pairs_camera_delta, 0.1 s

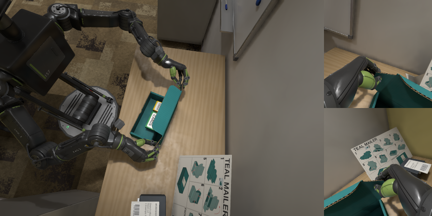R -25 148 701, 70 -12 70, 46 83 -32, 0, tips 15 43 123, 21 53 125, 4 60 123, -12 64 121, -27 56 110. L 89 -102 809, 22 94 25, -95 26 -16, 0, tips 15 -45 121, 21 -54 125, 4 -61 124, -13 -63 121, -28 -56 109. Base. Camera 1689, 4 -37 -93

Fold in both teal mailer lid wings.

R: position x=-12 y=-10 z=+5 rotation rx=-0.5 ry=+5.0 rz=+12.5 thumb thumb_x=+6 thumb_y=+33 thumb_z=-19 index index_x=-3 index_y=-25 index_z=-13 middle middle_x=+0 middle_y=-5 middle_z=-2 ring ring_x=+1 ring_y=-5 ring_z=-2 little little_x=+0 little_y=+0 little_z=+0 | L: position x=-15 y=-1 z=+1 rotation rx=+0.6 ry=-5.3 rz=-13.0 thumb thumb_x=+6 thumb_y=-30 thumb_z=-19 index index_x=-2 index_y=+23 index_z=-12 middle middle_x=+0 middle_y=+7 middle_z=-3 ring ring_x=+0 ring_y=+3 ring_z=-1 little little_x=+0 little_y=+1 little_z=+0 | base forward=+0 left=+0 turn_left=+0.0
